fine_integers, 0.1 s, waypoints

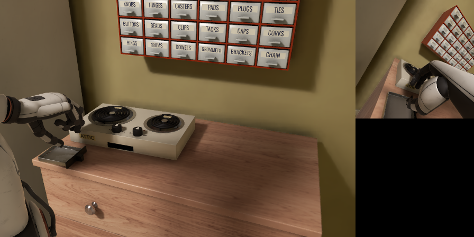R 372 421 72, 41 5 -91, 91 10 41, 40, tips 21 36 177, 34 97 178, 9 97 178, -14 58 94, -30 55 84. Base. Camera 7 -363 505, 66 61 -43, 68 -74 0
37237,42092,7154,18816,21110,4596,3995,2148,3575,17700,3387,9690,17815,859,9710,17754,-1423,5758,9377,-3024,5549,8449,0,0,0

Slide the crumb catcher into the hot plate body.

36716,42334,6314,18668,21160,4711,4011,2079,3642,17609,3387,9747,17725,859,9709,17758,-1426,5757,9393,-2932,5458,8327,-17,11,2
